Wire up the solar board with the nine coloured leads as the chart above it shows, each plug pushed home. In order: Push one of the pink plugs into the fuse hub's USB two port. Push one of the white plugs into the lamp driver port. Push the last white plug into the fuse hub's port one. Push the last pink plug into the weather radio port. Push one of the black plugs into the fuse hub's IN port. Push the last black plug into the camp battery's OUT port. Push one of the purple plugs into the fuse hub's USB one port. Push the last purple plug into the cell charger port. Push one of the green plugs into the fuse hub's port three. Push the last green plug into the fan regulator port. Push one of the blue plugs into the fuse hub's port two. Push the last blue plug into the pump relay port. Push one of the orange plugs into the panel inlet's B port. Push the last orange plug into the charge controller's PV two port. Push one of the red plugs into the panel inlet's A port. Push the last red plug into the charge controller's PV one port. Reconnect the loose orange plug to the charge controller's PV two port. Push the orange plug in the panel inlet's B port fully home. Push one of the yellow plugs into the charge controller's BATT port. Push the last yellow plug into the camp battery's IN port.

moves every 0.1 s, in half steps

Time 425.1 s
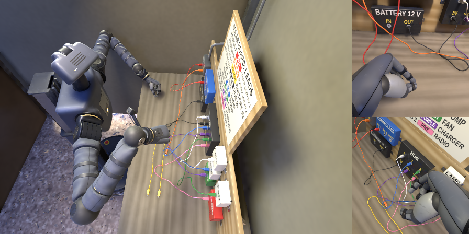C555 R490686354489597524591500541024t515520625i515574625m507543574r490540566l479539560e432682278 L478758475512576436402500482000t515459624i517448626m506456568r490459561l479460555e389696550

L498534508498498501500t500496498
L501534502
L499532498
L500532500
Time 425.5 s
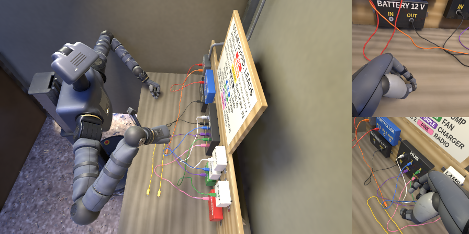C555 R491686354489597524591500541024t515520625i515574625m507543574r490540566l479539560e432682278 L477766477513576436402499480000t515459624i517448626m506456568r490459561l479460555e391698550

L500532500
L500532500
L500530500
L498520501
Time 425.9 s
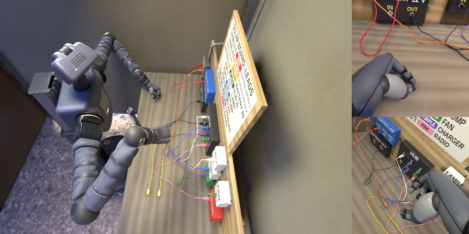C555 R491686354489597524591500541024t515520625i515574625m507543574r490540566l479539560e432682278 L477773477512576436402499480000t515459624i517448626m506456568r490459561l479460555e393701550

L498508501
Lt499493498i501507498
Lt499489496i502512495m500500499r500499498l500499499
L500500500t500488496m500500497r500499497l500499498
